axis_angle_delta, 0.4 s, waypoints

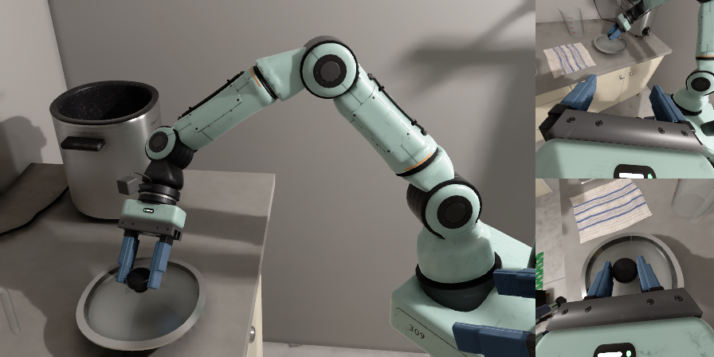R 466 -389 90, 60 45 -66, 60 -80 0, 43. L 282 82 272, 16 -88 -44, -99 -17 -1, 94. Camera 715 254 692, -53 -66 -53, -77 63 -1

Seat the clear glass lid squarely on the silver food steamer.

right position: -2.7 -7.7 11.8; rotation: 0.01 -0.02 -1.00 21.5; gripper: 3.3
left position: -0.5 0.0 0.0; rotation: 0.35 -0.35 -0.87 0.1
